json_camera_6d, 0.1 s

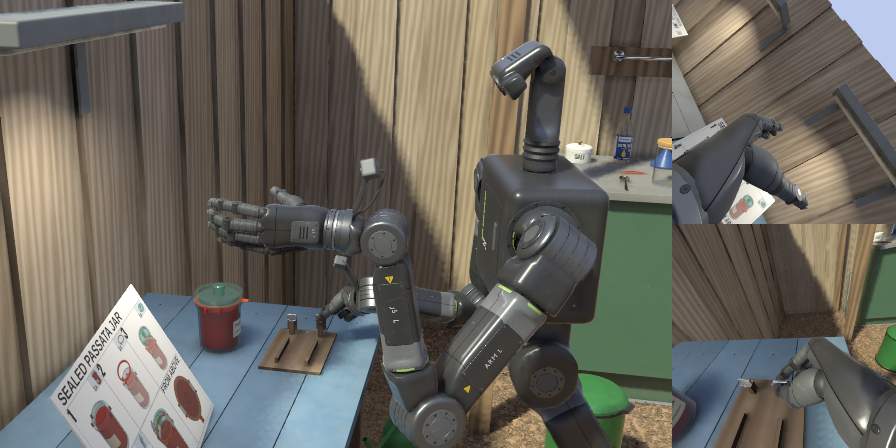R -32 215 1871, -72 55 43, 30 -31 90, 0, tips 15 36 124, 17 50 125, 6 44 67, -10 40 59, -21 40 54. L -135 -37 1206, -68 -33 65, 73 -22 65, 96, tips 15 12 123, 21 -106 124, 4 -106 125, -13 -107 122, -28 -104 102. Base. Camera 1692, 2 -95 -31
{"right": {"position": [-0.032, 0.215, 1.871], "rotation": [-0.629, -0.776, -0.056, 0.302, -0.310, 0.901], "gripper": 0.000, "thumb": [0.015, 0.036, 0.124], "index": [0.017, 0.050, 0.125], "middle": [0.006, 0.044, 0.067], "ring": [-0.010, 0.040, 0.059], "little": [-0.021, 0.040, 0.054]}, "left": {"position": [-0.135, -0.037, 1.206], "rotation": [0.075, -0.918, -0.389, 0.725, -0.218, 0.653], "gripper": 0.096, "thumb": [0.015, 0.012, 0.123], "index": [0.021, -0.106, 0.124], "middle": [0.004, -0.106, 0.125], "ring": [-0.013, -0.107, 0.122], "little": [-0.028, -0.104, 0.102]}, "base": [0.000, 0.000, 0.000]}

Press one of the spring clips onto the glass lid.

{"right": {"position": [-0.038, 0.173, 1.858], "rotation": [-0.627, -0.777, -0.056, 0.302, -0.310, 0.901], "gripper": 0.000, "thumb": [0.016, 0.048, 0.120], "index": [0.019, 0.038, 0.120], "middle": [0.006, 0.044, 0.064], "ring": [-0.010, 0.041, 0.057], "little": [-0.021, 0.040, 0.053]}, "left": {"position": [-0.135, -0.037, 1.206], "rotation": [0.074, -0.918, -0.389, 0.726, -0.218, 0.653], "gripper": 0.096, "thumb": [0.015, 0.012, 0.123], "index": [0.021, -0.106, 0.124], "middle": [0.004, -0.106, 0.125], "ring": [-0.013, -0.107, 0.122], "little": [-0.028, -0.104, 0.102]}, "base": [0.000, 0.000, 0.000]}
